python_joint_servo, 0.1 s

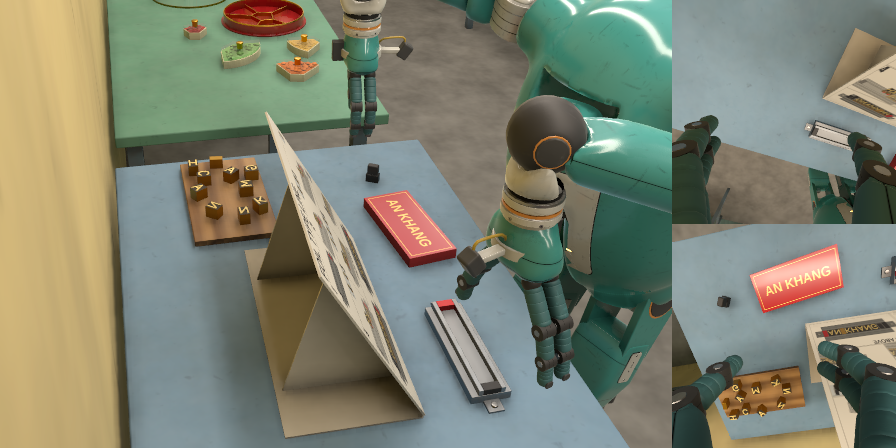R joints 87 79 -60 123 106 -95 -1, 359 -240 218, 0 0 -100, 40 92 0, 77, tips 0 -51 146, 12 42 147, -12 42 147. L joints 89 67 -58 79 -85 105 -57, 516 323 255, 0 0 -100, 0 -100 0, 126, tips 0 75 145, 12 -74 147, -12 -74 147. Torso joints 485. Base. Camera 1024 789 836, -43 -70 -57, -86 50 3
right.servo_j([1.522, 1.381, -1.050, 2.148, 1.845, -1.659, -0.023])
right.gripper.move(0.077)
right.move_thumb(0.000, -0.051, 0.146)
right.move_index(0.012, 0.042, 0.147)
right.move_middle(-0.012, 0.042, 0.147)
left.servo_j([1.557, 1.177, -1.021, 1.386, -1.479, 1.836, -0.996])
left.gripper.move(0.126)
left.move_thumb(0.000, 0.075, 0.145)
left.move_index(0.012, -0.074, 0.147)
left.move_middle(-0.012, -0.074, 0.147)
torso.move(0.485)
base.move(0.000, 0.000, 0.000)

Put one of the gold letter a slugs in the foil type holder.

right.servo_j([1.422, 1.504, -1.057, 2.135, 1.804, -1.601, -0.052])
right.gripper.move(0.058)
right.move_thumb(0.000, -0.042, 0.146)
right.move_index(0.012, 0.030, 0.147)
right.move_middle(-0.012, 0.030, 0.147)
left.servo_j([1.558, 1.176, -1.021, 1.385, -1.479, 1.836, -0.997])
